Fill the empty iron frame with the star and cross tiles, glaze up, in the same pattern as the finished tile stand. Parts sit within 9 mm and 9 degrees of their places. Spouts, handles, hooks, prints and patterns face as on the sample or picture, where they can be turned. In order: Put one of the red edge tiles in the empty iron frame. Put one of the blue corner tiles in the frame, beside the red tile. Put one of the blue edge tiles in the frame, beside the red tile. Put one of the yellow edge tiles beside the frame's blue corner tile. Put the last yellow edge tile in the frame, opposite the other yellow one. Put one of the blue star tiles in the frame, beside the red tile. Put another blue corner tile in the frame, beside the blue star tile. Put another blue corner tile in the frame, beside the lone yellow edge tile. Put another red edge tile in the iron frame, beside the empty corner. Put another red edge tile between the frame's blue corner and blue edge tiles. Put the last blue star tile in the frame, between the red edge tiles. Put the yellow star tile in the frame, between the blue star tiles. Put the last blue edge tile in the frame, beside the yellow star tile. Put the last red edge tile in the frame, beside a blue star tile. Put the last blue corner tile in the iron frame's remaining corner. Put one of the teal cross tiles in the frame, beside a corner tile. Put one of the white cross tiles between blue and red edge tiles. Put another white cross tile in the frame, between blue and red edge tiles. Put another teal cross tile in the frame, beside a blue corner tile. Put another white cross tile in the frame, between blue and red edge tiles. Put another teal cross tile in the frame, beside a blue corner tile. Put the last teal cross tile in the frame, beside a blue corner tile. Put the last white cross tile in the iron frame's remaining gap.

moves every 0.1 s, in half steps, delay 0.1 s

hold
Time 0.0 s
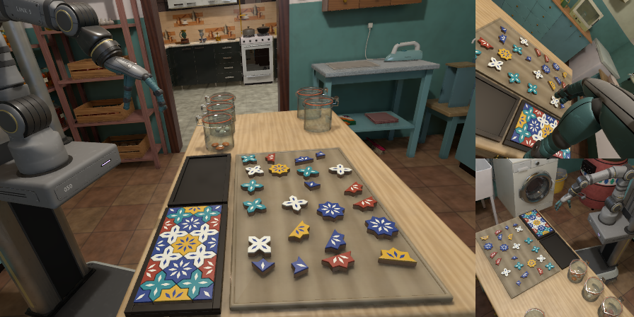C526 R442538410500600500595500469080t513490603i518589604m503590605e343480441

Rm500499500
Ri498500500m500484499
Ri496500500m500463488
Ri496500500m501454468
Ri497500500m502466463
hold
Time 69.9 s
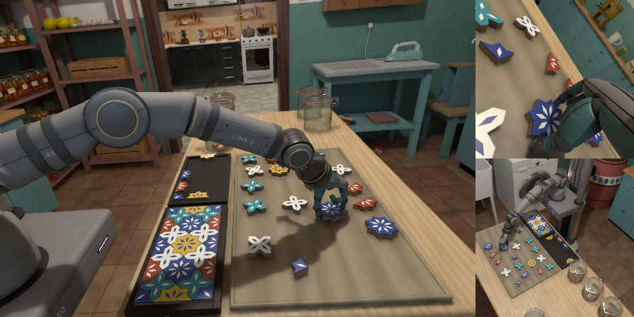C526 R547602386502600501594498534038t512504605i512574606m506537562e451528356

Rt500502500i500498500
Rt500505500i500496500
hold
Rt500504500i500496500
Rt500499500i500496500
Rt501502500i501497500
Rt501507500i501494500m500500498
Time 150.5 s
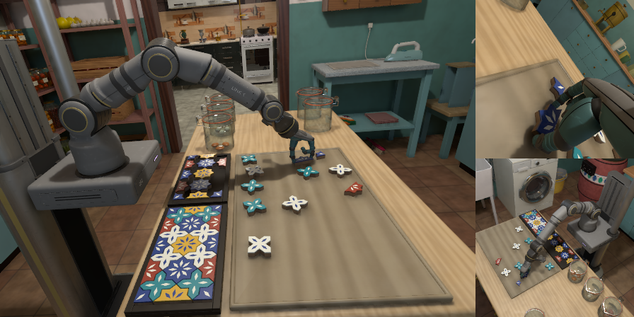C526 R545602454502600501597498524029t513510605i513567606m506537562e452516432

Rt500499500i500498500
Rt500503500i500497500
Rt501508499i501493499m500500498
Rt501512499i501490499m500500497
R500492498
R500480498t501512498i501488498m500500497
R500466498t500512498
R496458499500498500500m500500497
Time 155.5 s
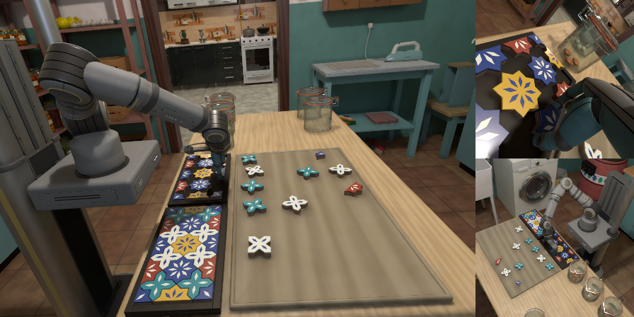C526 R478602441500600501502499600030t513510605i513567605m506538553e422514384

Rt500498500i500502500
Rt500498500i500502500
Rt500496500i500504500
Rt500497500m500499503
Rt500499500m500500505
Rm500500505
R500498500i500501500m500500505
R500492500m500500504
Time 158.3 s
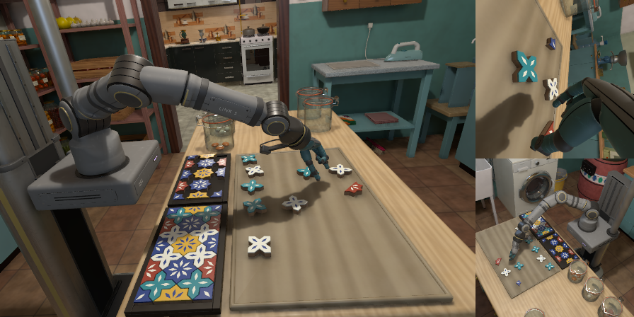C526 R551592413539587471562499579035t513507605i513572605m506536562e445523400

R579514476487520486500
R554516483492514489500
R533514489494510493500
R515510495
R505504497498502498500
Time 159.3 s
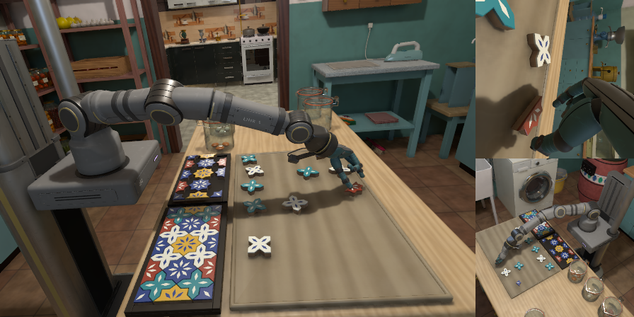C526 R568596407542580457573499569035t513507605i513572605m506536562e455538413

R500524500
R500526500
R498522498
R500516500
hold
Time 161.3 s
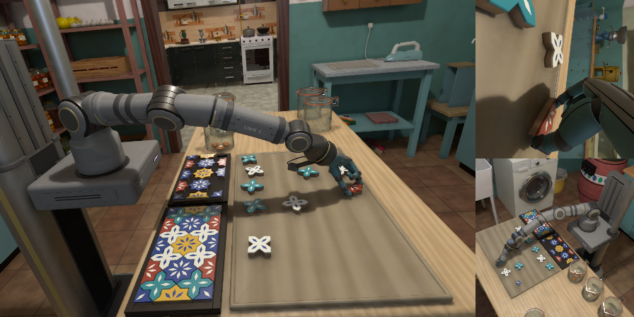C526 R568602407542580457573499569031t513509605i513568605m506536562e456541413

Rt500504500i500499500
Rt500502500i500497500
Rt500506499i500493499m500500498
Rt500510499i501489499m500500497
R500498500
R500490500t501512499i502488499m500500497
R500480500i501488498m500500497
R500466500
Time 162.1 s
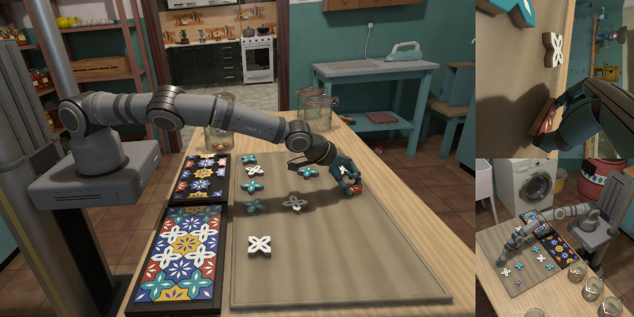C526 R568602407542580457573499569027t513511605i513565605m506536559e456541413

R498458500500502500500m500500497
R485462507500512500500
R467472511500524502500
R453484512500534502500m500500498
R445490509500540502500
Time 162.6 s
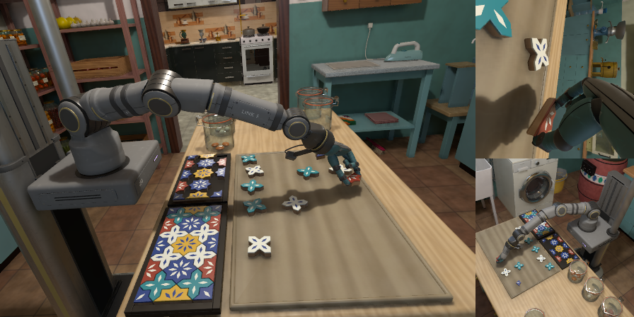C526 R565594409538580453579499562027t513511605i512565605m506536555e454526417

R445492509500544500500
R444490507500546500500t500512498m500501499
R445490509500546500500
R445492509500546500500
R446494513498544500500
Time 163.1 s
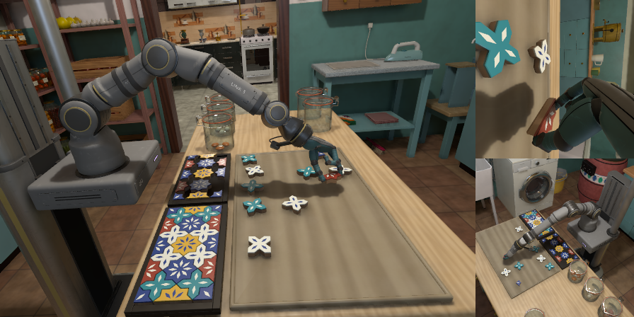C526 R552593410522580444594499535027t513511604i512565605m506537553e452515439

R446498513498544500500
R446500513498544500500
R446500513498544500500
R446500513498544502500
R445500511498544502500
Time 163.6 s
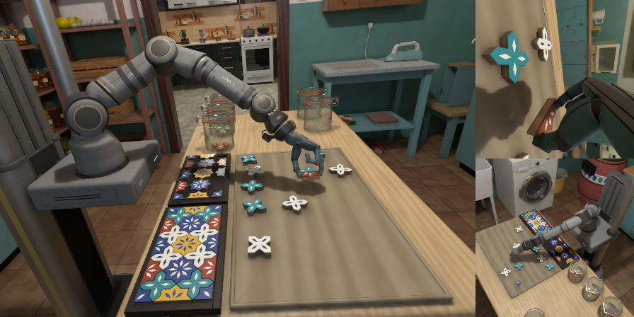C526 R538592413499580440600498497027t513511604i512565605m506537553e445518464

R445500511498544502500
R445502509500544500500
R445502509500544500500
R445502509500544500500
R445502509498544502500
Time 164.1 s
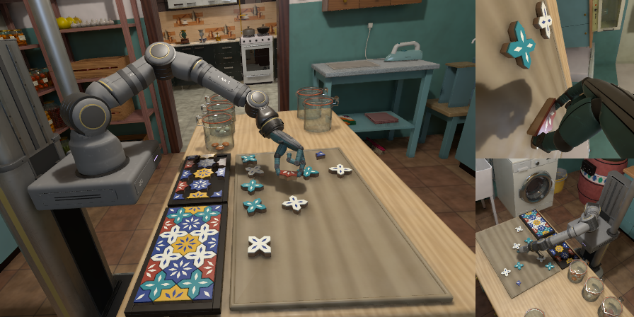C526 R524592416479580444593498462027t513511604i512565605m506537553e441522473

R444500507498544502500
R444500507500544502500
R444502507500544500500
R446502507500544500500
R446502507500544500500
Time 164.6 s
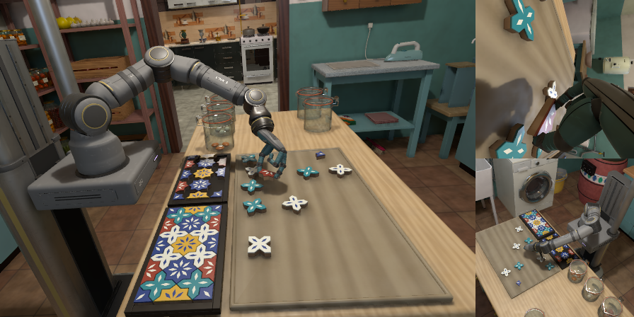C526 R512593418462580454576499435027t513511604i512565605m506537553e439524476

R444502507500544502500
R444502505500544502500
R444502505500544502500
R444504505500542500500
R444504505500542500500
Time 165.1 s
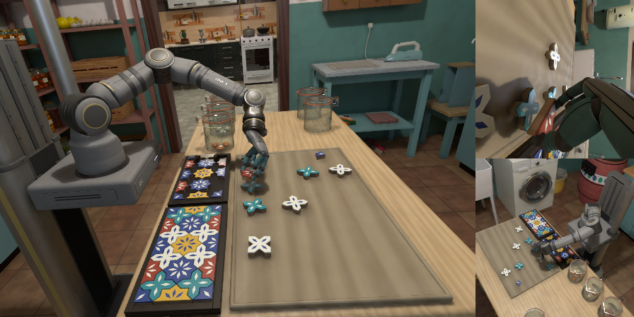C526 R499593421448580470549499413027t513511604i512565605m506537553e438525477

R444504505500544500500
R444504505500544502500
R446506505500542502500
R452506506500536500500t499512499
R460508504500530500500
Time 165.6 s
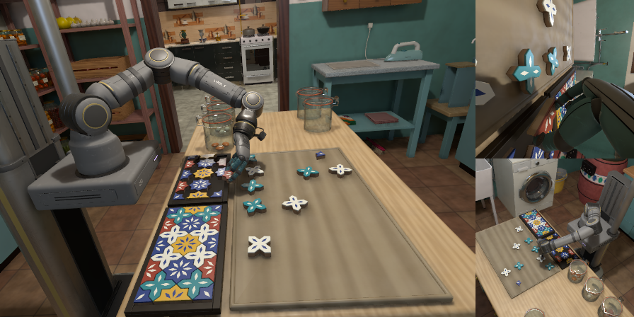C526 R485595423441580489516499401027t513511604i512565605m506537553e438525477

R472508502500522500500
R480508500500516502500
hold
R496502499
hold
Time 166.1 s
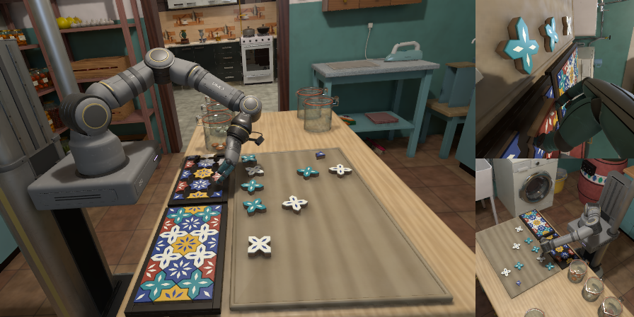C526 R479596424439580499499498400027t512511604i512565605m506537553e439525477

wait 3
R502500498
hold
hold
R500500498
hold
hold
R499504496500502500500
R497508495500504500500t501512499
R497516495
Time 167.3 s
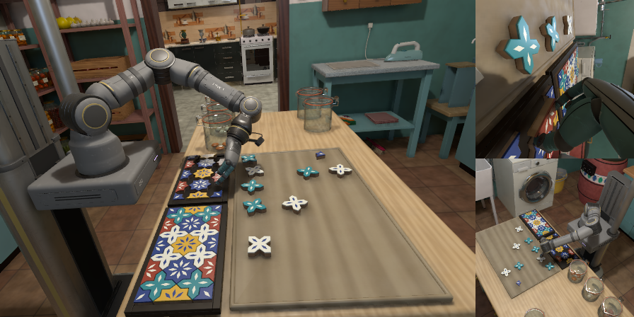C526 R479597424439580500499498400027t512511604i512565605m506537553e439526477

R499522496
R502520498
R502514500
R504506499
R504502499
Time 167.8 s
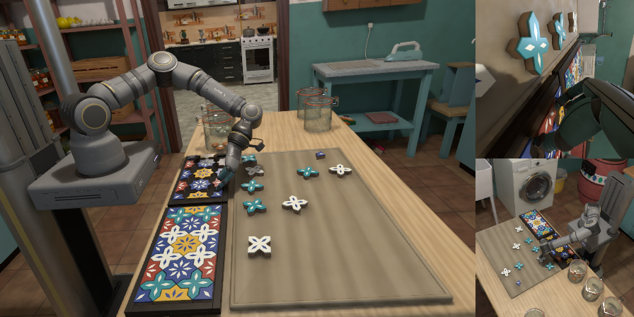C526 R478601423439579500497498400028t512511605i512565605m506537553e440528476

hold
hold
hold
Rt501506500i501495500
Rt501500500i500499500
Rt500499500i500501500
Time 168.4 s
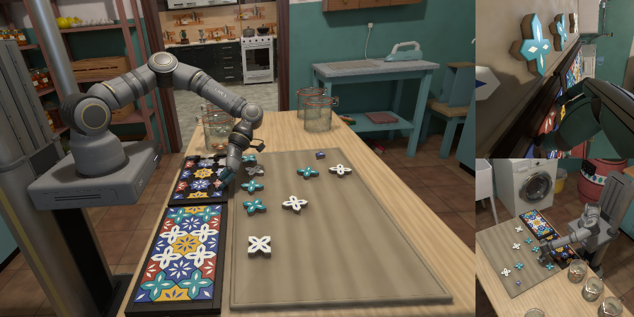C526 R479601423439579500497498400028t512510605i513565605m506537553e441528476

Rt500498500i500501500
Ri500502500
Rt500497500i500503500
Rt500496500i500504500
Rt500498500i500504500m500499503
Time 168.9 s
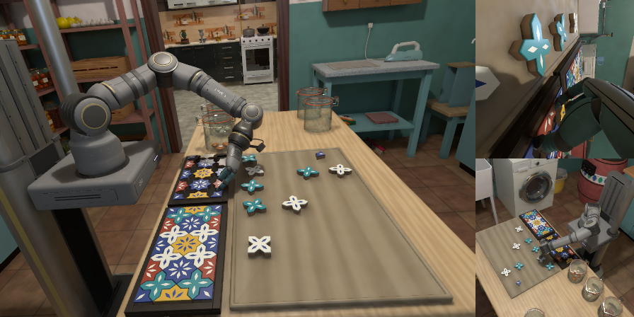C526 R479601423439580500498498400033t512507605i512569605m506537553e441528476

Rm500500505
Rt500501500m500500505
R502494498m500500505
R502482498m500500504
R500472498m500500503
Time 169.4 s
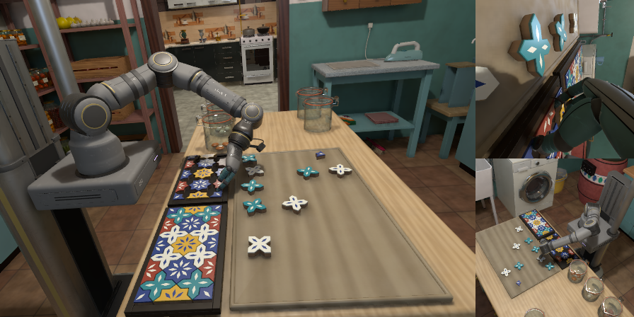C526 R479601423439579500498498400035t512506605i512572605m506537560e441528476

R500466500
R500472498
hold
R500494498
hold
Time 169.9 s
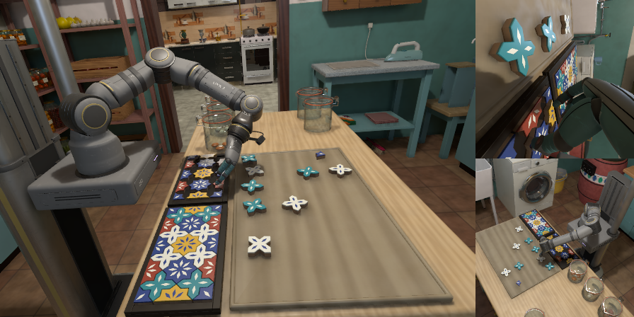C526 R479595423439580500498498400035t513506605i512572605m506537562e439525476

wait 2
R506496501500496498500t500505500i500495500
R513490505501492494500t500510500i500489500
R527488513500482492500t500511500i500489500
R537488519500474488500t500502500i500497500
R548488525501468485500t501507499i501493499m500500499
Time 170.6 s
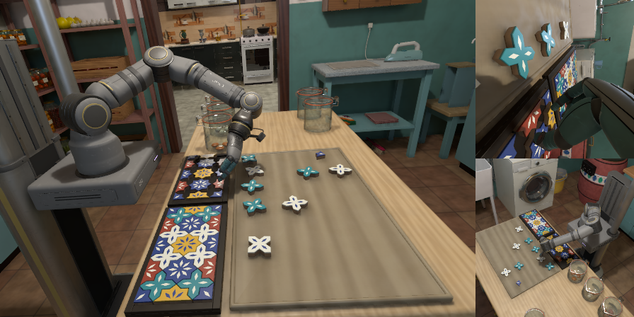C526 R481594424442581497502499400022t513514605i512563606m506537562e438524477

R552490526503464483500t500503500i500498500m499500501
R555492528503462483500t500502499i500496499
R555494528503460483500t499500500i500501500m500500501
R555494528505460483500
R555494528507460482500
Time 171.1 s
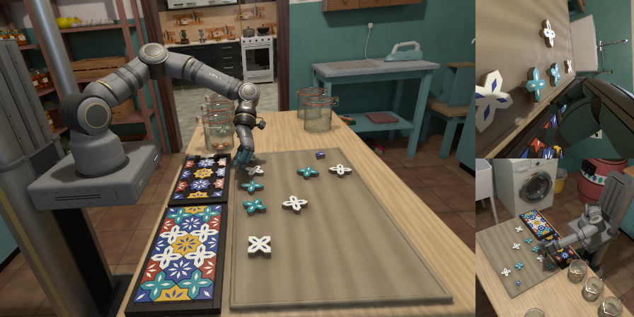C526 R494592430455588483530497405016t513518604i513558605m505537562e434522480

R556496525509460482500
R556496525509460482500
R556496525509462484500t501500500
R554496526509462484500
R556498525511462485500
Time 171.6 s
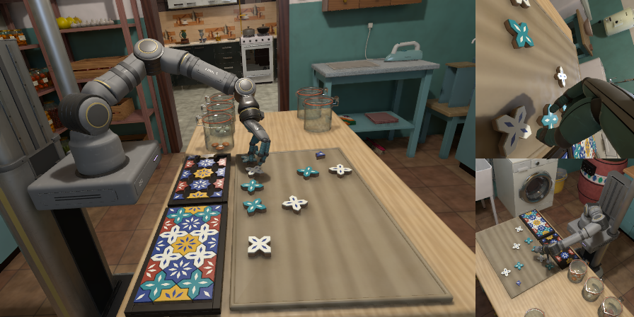C526 R507591436474594477558497419017t512518604i513560605m505537562e431518481

R556500523514460487500
R556500523514460487500
R556498523514460487500
R556498523514462487500
R556500523516462489500
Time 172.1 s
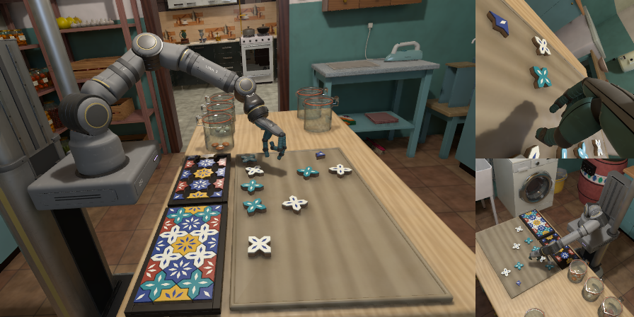C526 R521591443491598481580496441017t513518604i513560605m505537562e432514477

R556500523516460491500
R556502523517460492500
R558502523517460492500
R558502523519462492500
R558502523519462494500
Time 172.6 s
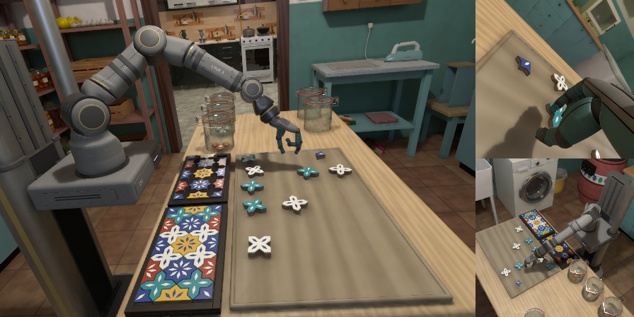C526 R534592449502600492595495468017t513518604i513560605m505537562e439510465

R558502523520460496500
R560504522520460496500
R560504522520460498500
R558504523520462498500
R557506521518462500500
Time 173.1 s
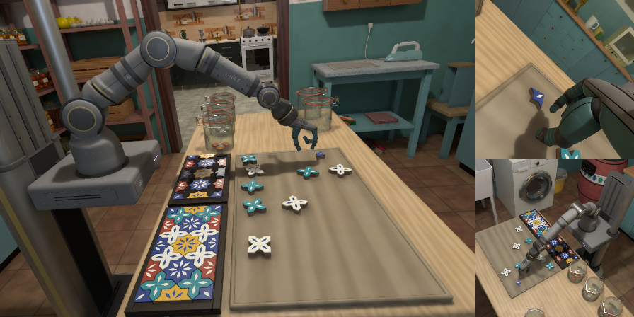C526 R548593455506600507600494498017t513518604i513560605m505537562e449513445

R551508518516468501500
R542512514515472501500
R529514510513480502500
R519514504508486500500
hold
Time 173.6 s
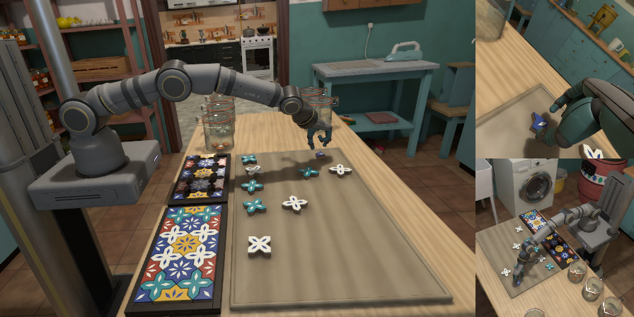C526 R559595460502598520597494522017t513518604i513560605m505537562e458531434

hold
hold
hold
hold
R500508500
R498516500
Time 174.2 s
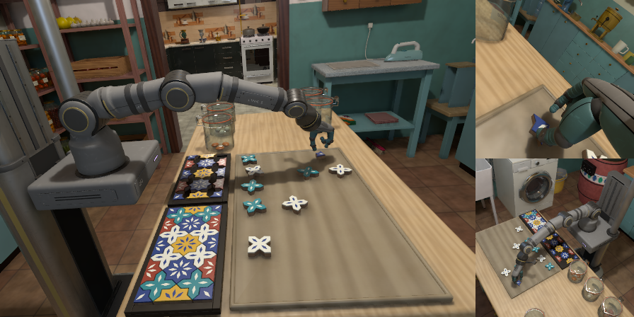C526 R560596460501598522597493525017t513518604i513560605m505537562e459536434

R498524500
R498526500
R500522500
R500516500
hold
